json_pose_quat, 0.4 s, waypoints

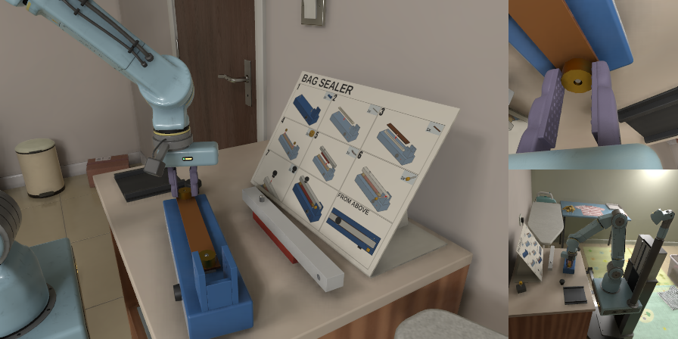R 386 -53 78, -1 0 -100, -91 41 1, 24. Base. Camera 211 -688 398, 43 81 -40, 88 -48 -2
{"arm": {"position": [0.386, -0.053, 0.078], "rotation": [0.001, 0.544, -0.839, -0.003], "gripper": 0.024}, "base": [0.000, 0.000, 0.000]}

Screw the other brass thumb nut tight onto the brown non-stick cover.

{"arm": {"position": [0.393, -0.046, 0.078], "rotation": [0.005, 0.184, -0.983, -0.002], "gripper": 0.000}}
